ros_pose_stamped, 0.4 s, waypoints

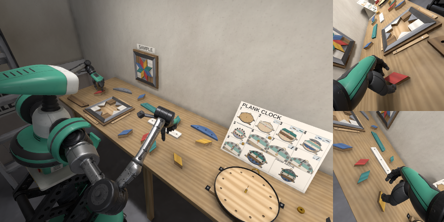R 395 -426 181, -1 0 -100, 87 49 -1, 40, tips 15 19 124, 24 74 126, 6 74 125, -10 41 66, -21 39 60. L 570 465 54, 0 0 -100, -20 98 0, 32, tips 15 -14 124, 15 -80 125, 6 -43 74, -10 -40 67, -22 -39 60. Base. Camera -97 -832 764, 64 52 -57, 64 -77 2
right_pose: {position: {x: 0.3946, y: -0.4256, z: 0.1808}, orientation: {x: -0.505, y: -0.863, z: 0.003, w: 0.004}}
right_gripper: {position: 0.0398}
right_thumb: {thumb_x: 0.0154, thumb_y: 0.0194, thumb_z: 0.1245}
right_index: {index_x: 0.0240, index_y: 0.0743, index_z: 0.1256}
right_middle: {middle_x: 0.0059, middle_y: 0.0741, middle_z: 0.1252}
right_ring: {ring_x: -0.0101, ring_y: 0.0407, ring_z: 0.0660}
right_little: {little_x: -0.0213, little_y: 0.0387, little_z: 0.0596}
left_pose: {position: {x: 0.5700, y: 0.4645, z: 0.0536}, orientation: {x: -0.101, y: 0.995, z: 0.000, w: 0.001}}
left_gripper: {position: 0.0321}
left_thumb: {thumb_x: 0.0147, thumb_y: -0.0143, thumb_z: 0.1245}
left_index: {index_x: 0.0150, index_y: -0.0795, index_z: 0.1253}
left_middle: {middle_x: 0.0060, middle_y: -0.0432, middle_z: 0.0738}
left_ring: {ring_x: -0.0100, ring_y: -0.0399, ring_z: 0.0666}
left_little: {little_x: -0.0216, little_y: -0.0388, little_z: 0.0598}
base: {forward: 0.0000, left: 0.0000, turn_left: 0.000}

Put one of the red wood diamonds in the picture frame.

right_pose: {position: {x: 0.3946, y: -0.4257, z: 0.1803}, orientation: {x: -0.505, y: -0.863, z: 0.001, w: 0.005}}
right_gripper: {position: 0.0392}
right_thumb: {thumb_x: 0.0155, thumb_y: 0.0193, thumb_z: 0.1245}
right_index: {index_x: 0.0240, index_y: 0.0737, index_z: 0.1256}
right_middle: {middle_x: 0.0059, middle_y: 0.0730, middle_z: 0.1252}
right_ring: {ring_x: -0.0102, ring_y: 0.0409, ring_z: 0.0650}
right_little: {little_x: -0.0210, little_y: 0.0388, little_z: 0.0597}
left_pose: {position: {x: 0.5688, y: 0.4661, z: 0.0316}, orientation: {x: -0.105, y: 0.994, z: 0.002, w: 0.000}}
left_gripper: {position: 0.0255}
left_thumb: {thumb_x: 0.0147, thumb_y: -0.0193, thumb_z: 0.1244}
left_index: {index_x: 0.0150, index_y: -0.0745, index_z: 0.1253}
left_middle: {middle_x: 0.0060, middle_y: -0.0432, middle_z: 0.0746}
left_ring: {ring_x: -0.0100, ring_y: -0.0399, ring_z: 0.0656}
left_little: {little_x: -0.0216, little_y: -0.0397, little_z: 0.0594}
base: {forward: -0.0002, left: -0.0003, turn_left: 0.000}
